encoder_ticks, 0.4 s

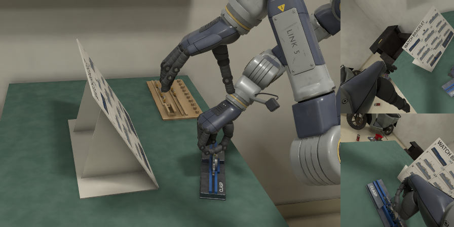R joints 5 43 -77 98 13 -77 46, 410 119 74, 6 1 -100, 83 56 6, 0, tips 18 39 106, 19 50 108, 7 44 66, -10 42 59, -21 41 53. L joints 60 71 -35 111 62 -115 23, 437 322 341, 0 0 -100, -100 0 0, 96, tips 15 12 123, 21 -106 124, 4 -106 125, -13 -107 122, -28 -104 102. Torso joints 589. Base. Camera 370 1132 676, 13 -89 -44, -99 -16 3
2102,2535,1173,3160,2198,1171,2569,0,18,39,106,19,50,108,7,44,66,-10,42,59,-21,41,53,2729,2858,1650,3315,2759,742,2310,96,15,12,123,21,-106,124,4,-106,125,-13,-107,122,-28,-104,102,589,0,0,2048

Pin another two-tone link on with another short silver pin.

2131,2502,1145,3166,2150,1213,2576,0,18,42,104,20,47,106,7,44,66,-10,42,58,-22,41,53,2729,2858,1650,3315,2759,742,2310,96,15,12,123,21,-106,124,4,-106,125,-13,-107,122,-28,-104,102,589,0,0,2048
